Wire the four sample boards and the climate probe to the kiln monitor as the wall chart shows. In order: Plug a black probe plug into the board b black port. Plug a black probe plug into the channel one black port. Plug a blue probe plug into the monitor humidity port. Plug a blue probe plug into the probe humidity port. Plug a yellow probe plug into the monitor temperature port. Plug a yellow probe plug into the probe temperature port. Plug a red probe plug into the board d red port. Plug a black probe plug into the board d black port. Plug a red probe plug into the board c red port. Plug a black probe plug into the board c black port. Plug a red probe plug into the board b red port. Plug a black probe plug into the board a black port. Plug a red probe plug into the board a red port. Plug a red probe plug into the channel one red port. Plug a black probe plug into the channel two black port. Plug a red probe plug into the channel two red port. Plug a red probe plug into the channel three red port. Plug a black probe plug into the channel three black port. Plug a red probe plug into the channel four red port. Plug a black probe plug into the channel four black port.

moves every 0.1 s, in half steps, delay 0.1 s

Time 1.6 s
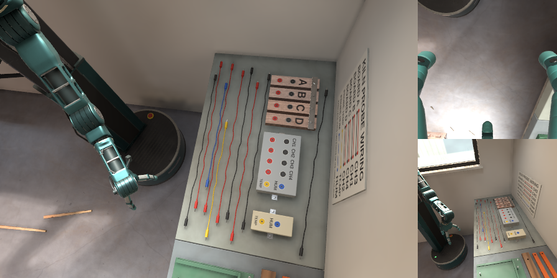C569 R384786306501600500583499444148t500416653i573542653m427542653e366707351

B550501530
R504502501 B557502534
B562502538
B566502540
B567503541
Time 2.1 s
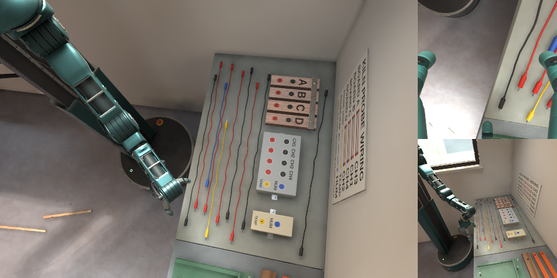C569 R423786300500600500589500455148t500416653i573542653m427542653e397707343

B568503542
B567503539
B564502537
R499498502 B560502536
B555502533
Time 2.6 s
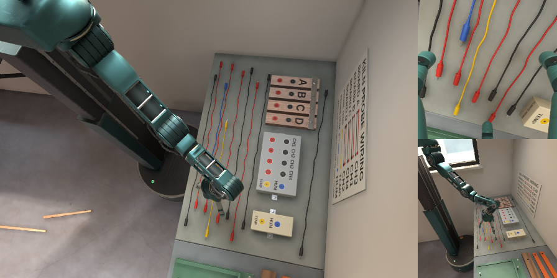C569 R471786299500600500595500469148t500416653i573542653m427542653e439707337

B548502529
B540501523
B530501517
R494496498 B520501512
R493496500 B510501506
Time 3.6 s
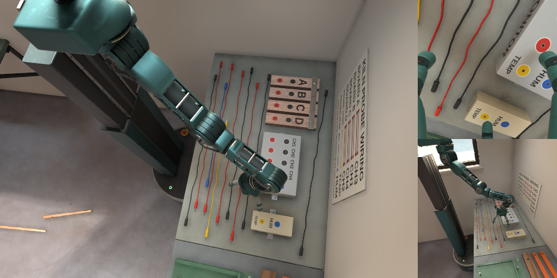C569 R501786302500600500598500479148t500416653i573542653m427542653e469707337

R521502508505488493500 B500500500
R541502519509476487500
R559498534514464480500
R574492544517454475500
R581482555519448472500
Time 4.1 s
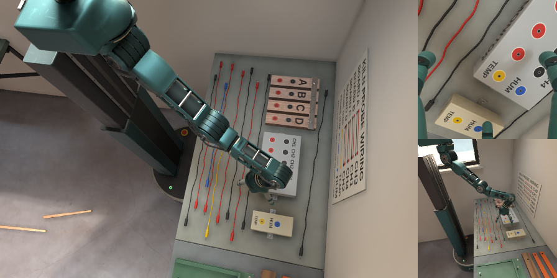C569 R511786308510599509599490499148t500416653i573542653m427542653e472706338

R581474562521448473500
R578464569520448475500
R578456574520448475500
R574450579518450474500
R572444582518450471500
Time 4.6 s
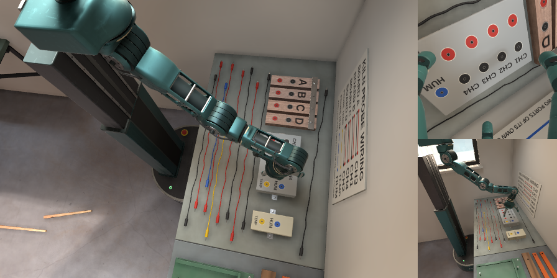C569 R533777327522591536584463541148t500416653i573542653m427542653e478703343

R566440583518450471500
R565438585516450470500
R561436587515450469500
R558434587513450468500
R554430587511450466500
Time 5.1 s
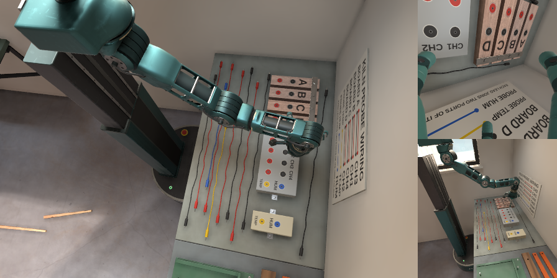C569 R551759351522577560543437565148t500416653i573542653m427542653e483701350

R550430589511452466500
R549428590511454464500
R547426589509454462500
R545424590508456461500
R542424590509458460500
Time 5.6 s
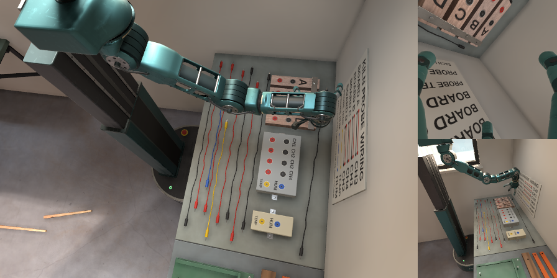C569 R564739376515565575489426566148t500416653i573542653m427542653e489697358

R538424592507458459500
R536424588506462460500
R527438570506470467500
R517458549503480478500
R508480523501492488500
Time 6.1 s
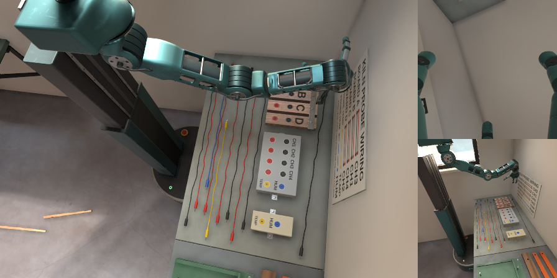C569 R573721398508557582444435551148t500416653i573542653m427542653e494692366

R503494507501498496500
hold
hold
hold
R500504500
R500512500e500512500
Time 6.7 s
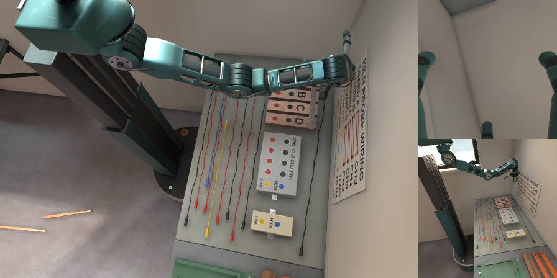C569 R574719400509556582441436549148t500416653i573542653m427542653e495691368

R500522500e500524500
R501530498e500532500
R501536498e500538500
R500544500e498544499
R500552500e497548500
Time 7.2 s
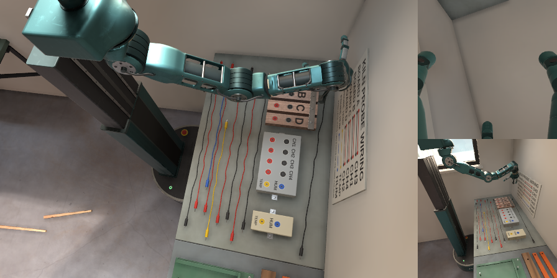C569 R574726400509556582441436550148t500416653i573542653m427542653e495698367

R500554500e497548500
R500552500e498548499
R500544500e498546499
R500544500e498546499
R500544500e498546499
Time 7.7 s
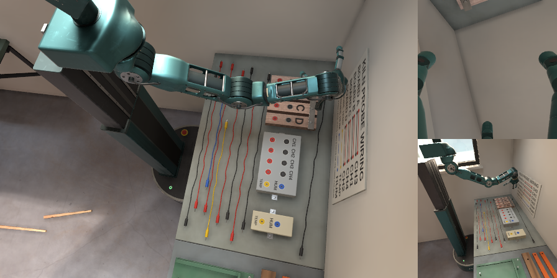C569 R574740400509556582441436549148t500416653i573542653m427542653e494711367

R500546500e500546500
R500544500e500544500
R500544500e498544499
R500542500e500544500
R500542500e500544500
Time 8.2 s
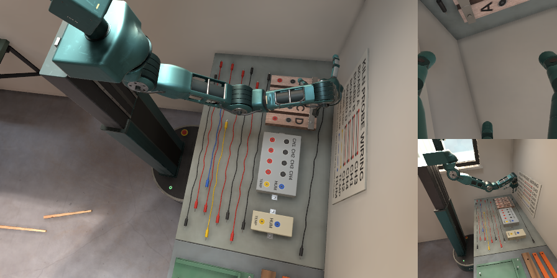C569 R574752400509556582441436549148t500416653i573542653m427542653e494723367

R500542500e500544500
R500544500e498544499
R500544500e498544499
R500544500e498544499
R500542500e500544500
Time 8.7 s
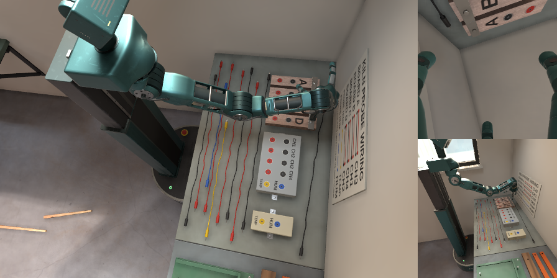C569 R574764400509556582441436550148t500416653i573542653m427542653e494735368

R500544500e500544500
R500544500e498544499
R500544500e498544499
R500544500e498544499
R500542500e500544500
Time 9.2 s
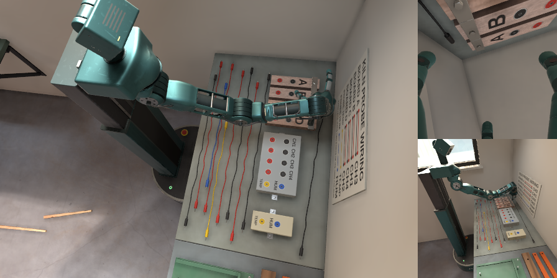C569 R574776400509556582441436550148t500416653i573542653m427542653e494747368

R500542500e500544500
R500540500e500544500
R500532500e500542500
R500524500e500532500
R500516500e500518500
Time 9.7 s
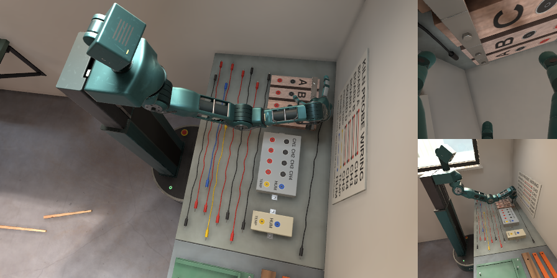C569 R574787400509556582441436550148t500416653i573542653m427542653e495759368

hold
hold
hold
hold
R502506518
R505510538
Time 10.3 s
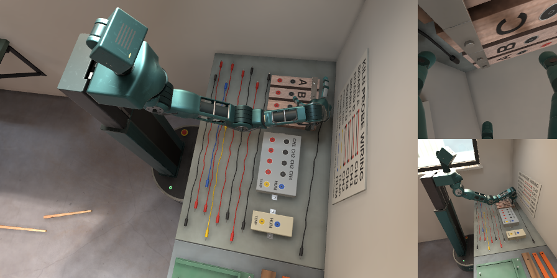C569 R574788400509556582441436550148t500416653i573542653m427542653e495761367

R508512547
R510510546501500498500
R508508545
R507510542
R505514528
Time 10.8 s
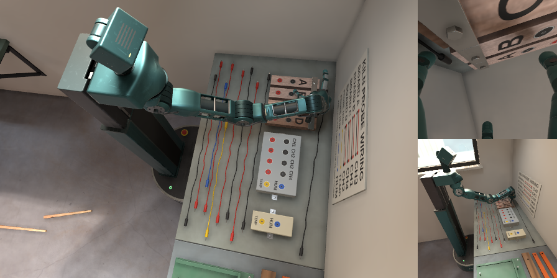C569 R576791412508556583440436549148t500416653i573542653m427542653e495760373

R502518514
R502516504
R500510503
R499508509
R500508517
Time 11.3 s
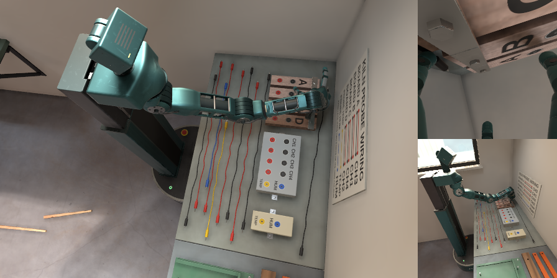C569 R577794416509556582440437549148t500417653i573542653m427542653e496760376

R499508529
R498506538t500498500
R496506544t500499500
R497508549
R498508552
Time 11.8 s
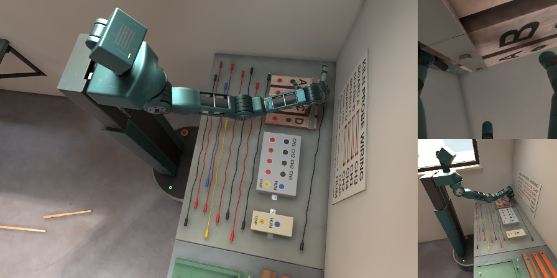C569 R577794422510556582440438550148t500414652i573542653m427542653e495760379

R498508552t500501500
R496508551
R496508551t500501500
R499506550
R502506550t500502501
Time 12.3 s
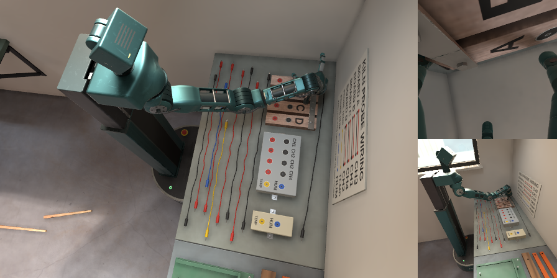C569 R577794435510556582440438550148t500415652i573542653m427542653e496758386

R505506545
R507506539
R508506530
R506504523
R502500514
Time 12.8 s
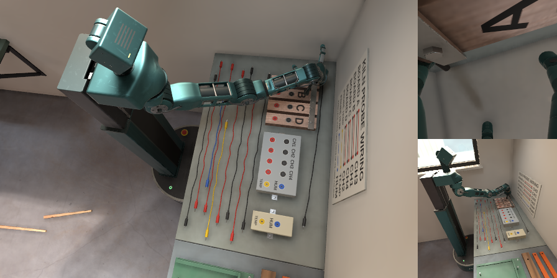C569 R578794445510556582440438550148t500417653i573542653m427542653e498751392

R500494507
R499480502
R500470500t500499499
R500476497
Rt500499500
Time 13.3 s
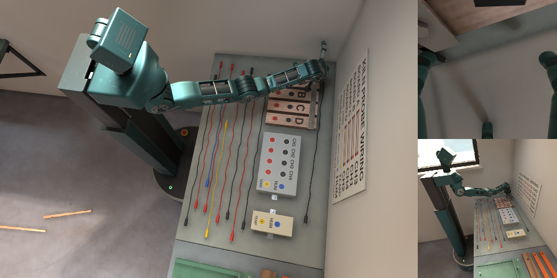C569 R579790447509556582440437549148t500416653i573542653m427542653e499749393

hold
hold
hold
hold
Rt500502499i496498500m504498500
Rt500515504i483490505m517490505
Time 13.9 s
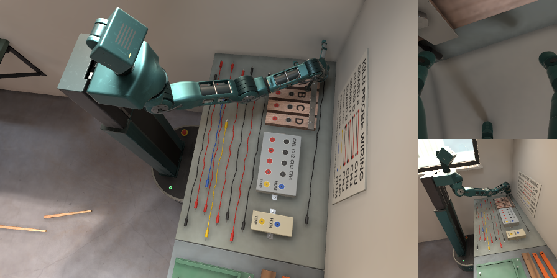C569 R579789447509556583440436549148t500415653i573542653m427542653e499749393

Rt500533507i478487505m522487505
Rt500533506i478487504m522487504
Rt500526502i478487501m522487501
Rt500516499i478487499m522487499
Rt500511498i483490498m517490498
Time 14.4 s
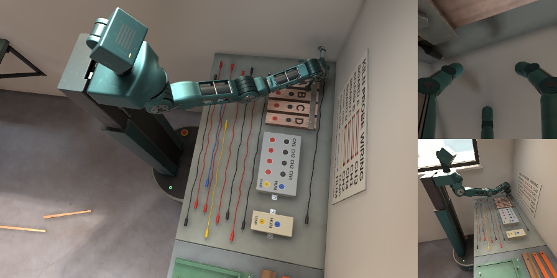C569 R579789447509556583440436549078t500455659i542524658m458524658e499749393

Rt500511496i487493496m513493496
Rt500512494i492495496m508495496
Ri495497497m505497497
hold
hold
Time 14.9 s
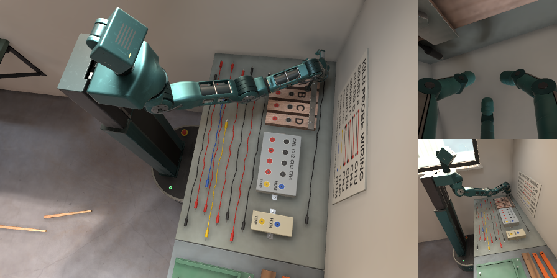C569 R579789447509556583440436549040t500472653i525514653m475514653e499749393

R504494501508510506500t500503500i497498500m503498500
R506488502518520513500t500504500i495497500m505497500
R509486501528530519500t500505500i495497500m505497500
R510484502534536524500t500505500i495497500m505497500
R510482502539540525500t500502499i496498498m504498498
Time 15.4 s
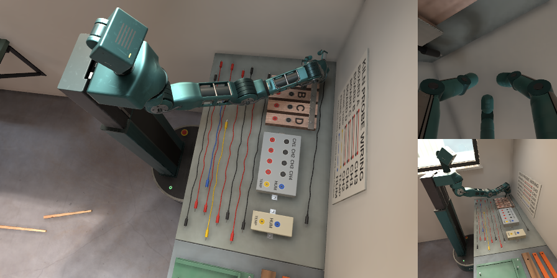C569 R581786447518544588457423547029t500477652i520511653m480511653e498751391

R510484502539540525500t500510496i486492493m514492493
R510486502539538528500t500502500i496498499m504498499
R512488501539536528500t500507498i492495497m508495497
R510492500539536528500t500496502i506504503m494504503
R507492500541536529500
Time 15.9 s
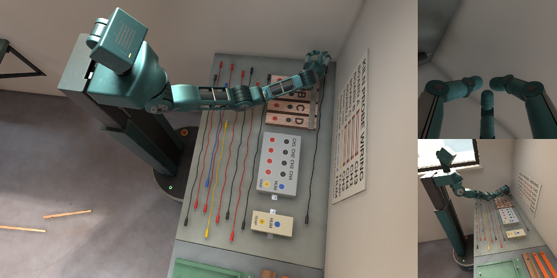C569 R584782448543519588493403524009t500485650i510506649m490506649e494760389

R506494499541536529500i507504503m493504503
R506496499541534529500
R507496497540532530500
R506498495540532530500
R505498493541532531500
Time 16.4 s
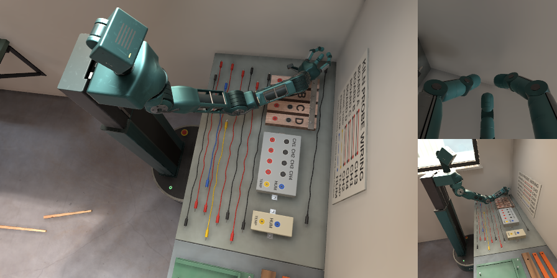C569 R587780447567504574522404485023t500480652i517510652m483510652e489768388

R505498493540532533500
R503498495540532533500
R502500494540530533500
R502502494540528533500
R503500492542528534500
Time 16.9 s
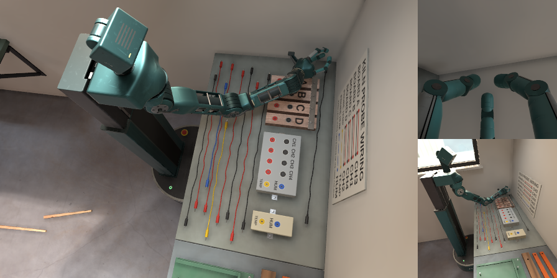C569 R588780445585504552539428443023t500480652i517510652m483510652e483774389

R500502493542528534500
R499502494541526536500
R500506497542524537500
R500504497544524535500
R500508497544524535500
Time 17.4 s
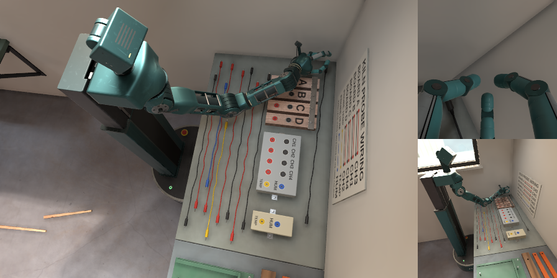C569 R589781443592518534538471412023t500480652i517510652m483510652e480777390

R498508499544522535500
R498510499544520535500
R498512499544520535500
R500514500545520537500
R500514500545518537500
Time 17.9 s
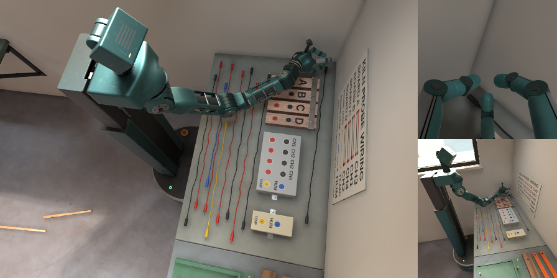C569 R589784442589537527520520404023t500480652i517510652m483510652e479778391

R501516498544518535500
R501518496544518535500
R500518497545518537500
R502520497545518537500
R503524495545518537500
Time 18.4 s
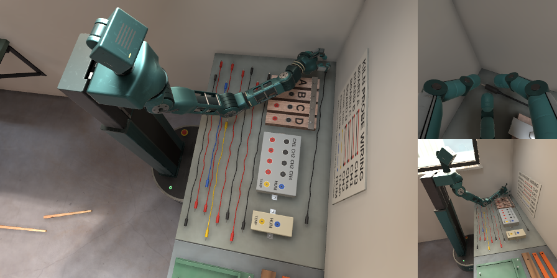C569 R588789442577555532491560421023t500480652i517510652m483510652e479778391

R503526492545518537500
R502530487542518537500
R503532485541518536500
R502528487532514527500
R500520490523510519500
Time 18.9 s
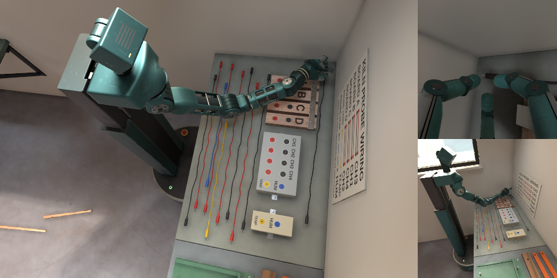C569 R589797440563564545456577453023t500480652i517510652m483510652e481777390

R499512494512506511500
hold
hold
hold
R513502509498502499500
R525508520500504500500
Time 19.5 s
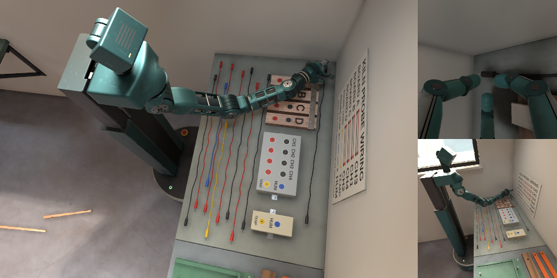C569 R589800439560564547449577461023t500480652i517510652m483510652e481777389

R530518526500504500500
R527528524500504500500
R518530513
R508528503
R503516500
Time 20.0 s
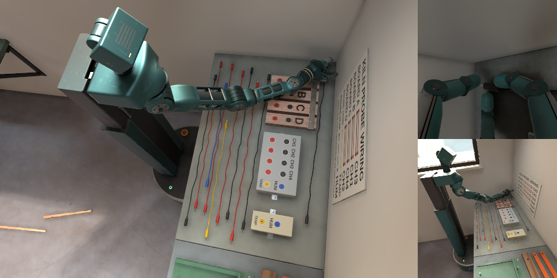C569 R595805444562564546448577463023t500480652i517510652m483510652e488767393

hold
hold
Rt500508500i491495500m509495500
Rt500512500i484491492m516491492
Ri486492493m514492493
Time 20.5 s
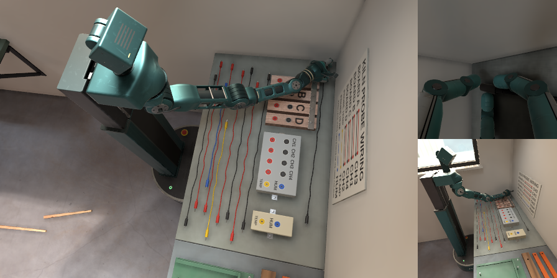C569 R596806444562564546448577463019t500482652i515509652m485509652e490764394

Ri489495494m511495494
Ri490496495m510495495
Ri490496495m510495495
Ri490496494m509495495
hold
hold
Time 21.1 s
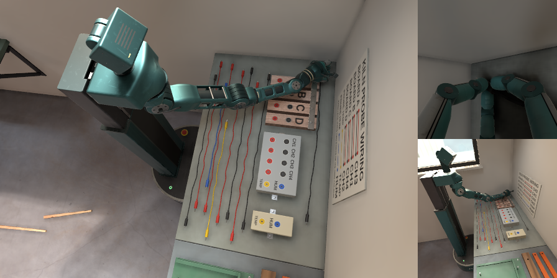C569 R596807444562564546448577463008t500492652i512507651m488507652e490764394

Rt500502500i502501501m499501500
Rt500512494i487492493m514492492
Rt500523485i472484480m528484479
Rt500528477i463479466m538478464
Rt500524480m537479465
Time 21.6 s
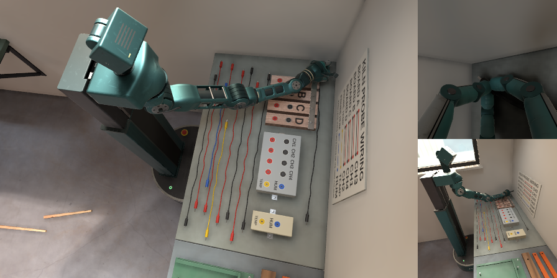C569 R596806444562564546448577463000t500499649i510506650m489506651e490764394

Ri466481469m535480467
R498508499499502502500
Rt500521483
hold
Rt500495503
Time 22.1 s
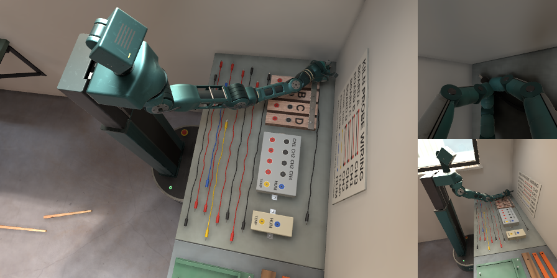C569 R596806444562564545448577463000t500501647i510506650m489506651e490765394

Rt500492505
Rt500492505
Rt500499501
Rt500503498m536479466
hold
hold
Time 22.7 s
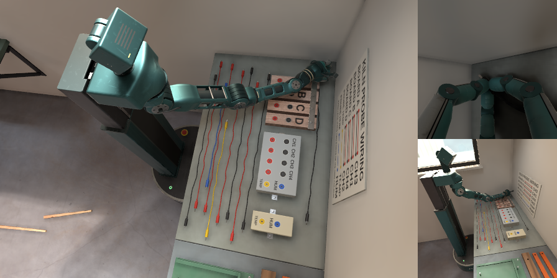C569 R596806444562564545448577463003t500495651i510506650m489506651e490765394

hold
hold
hold
R497504500
R497494500e498490499
R497480500e500472500
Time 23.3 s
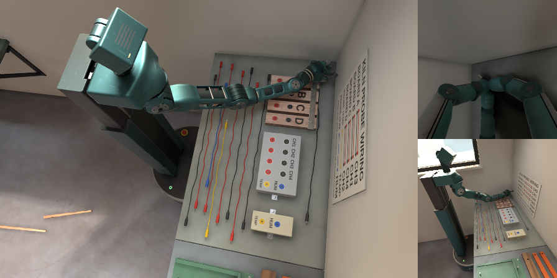C569 R596806444562564545448577463003t500495650i510506650m489506651e490765394

R500460500e500460500
R498450499e496464499
R498442499e494468498
R498450499e496464499
R500456500e498458499
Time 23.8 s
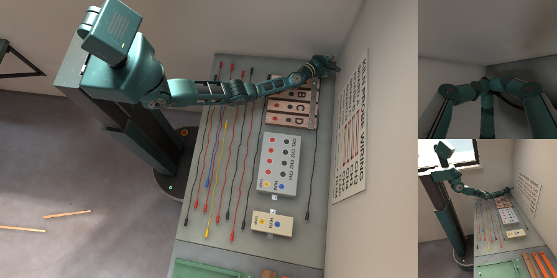C569 R596794444562564545448577463003t500495650i510506650m489506651e489756394

R500458500e500458500
R500458500e500458500
R500460500e500458500
R500462500e500458500
R500462500e500460500
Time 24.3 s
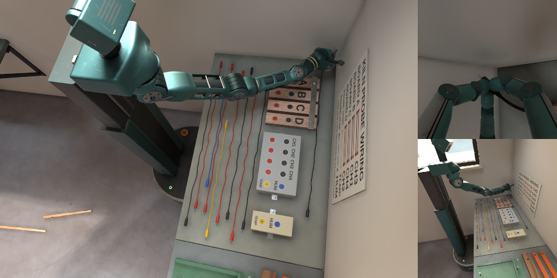C569 R596783444562564545447577463003t500495650i510506650m489506651e489745394

R500460500e498462499
R500460500e498462499
R498466499e500460500
R498474499e504452501
R500486500
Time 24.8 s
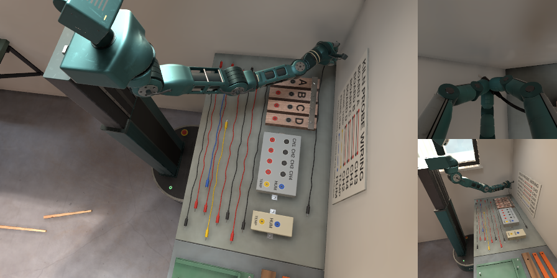C569 R595773444562564545447577463003t500495650i510506650m489506651e489734394

hold
hold
hold
hold
R488506496493488493500
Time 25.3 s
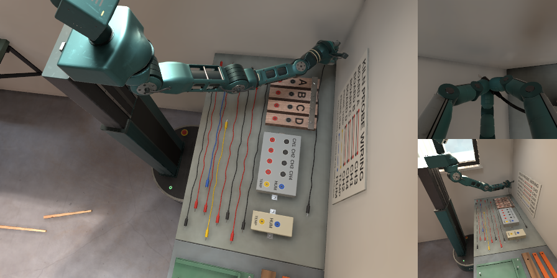C569 R596772444562564545447577463003t500495650i510506650m489506651e489730394

R474512489482474487500
R464518482473464486500
R457516477466460486500
R454518475462458488500
R455516473459460493500
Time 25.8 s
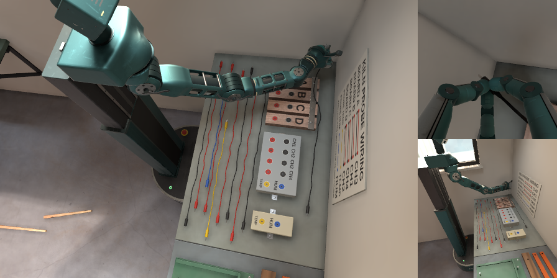C569 R587776440557568547471570435003t500495650i510506650m489506651e486736389

R458514473455462495500
R459512471452464498500
R458510473451466500500
R457508475450468502500
R456506476447472502500
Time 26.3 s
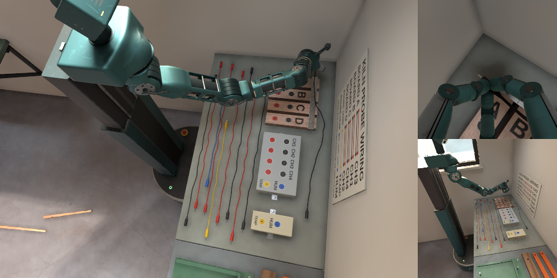C569 R575780432546583531500535406003t500495650i510506650m489506651e484739386

R456504476447474502500
R456504476446474504500
R456504476446476504500
R454508475446478504500
R451512476446478504500
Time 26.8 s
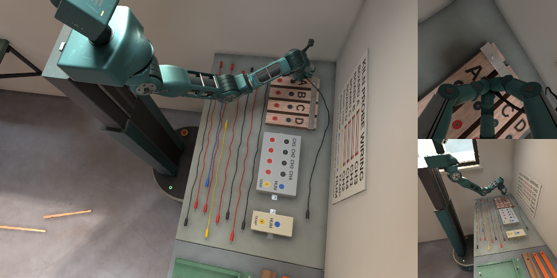C569 R563782424541591497523486404003t500495650i510506650m489506651e481741390

R452516478444476503500
R455520483444474503500
R462526488446474501500
R470532491450474499500
R482528495462478498500
